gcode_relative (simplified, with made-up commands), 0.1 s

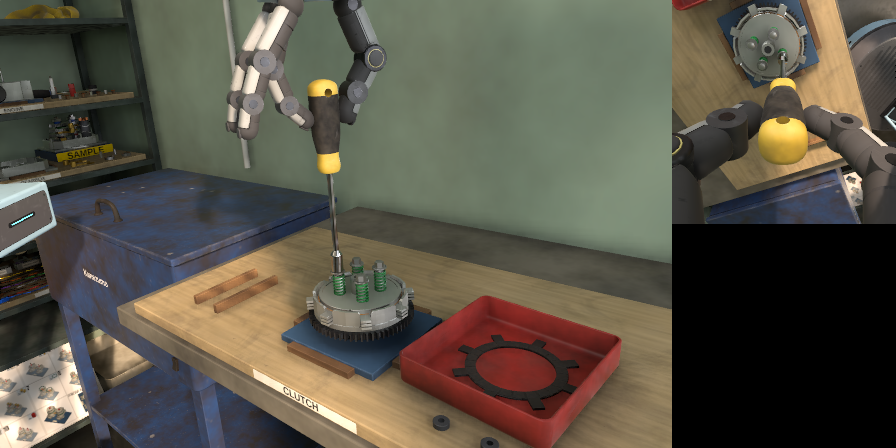R 673 -5 309, 0 0 -100, -90 -43 0, 26, tips 0 -27 176, 30 94 177, 0 23 178, -30 94 177. Camera 723 -590 371, -7 94 -32, 100 5 -7

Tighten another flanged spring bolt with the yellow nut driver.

G91 G1 X0.2 Y0.1 Z-0.5 A0.0 B0.0 C-4.9 S11.1
M100 (thumb) 0.0 -5.0 1.7
M100 (middle) 0.0 8.1 3.1
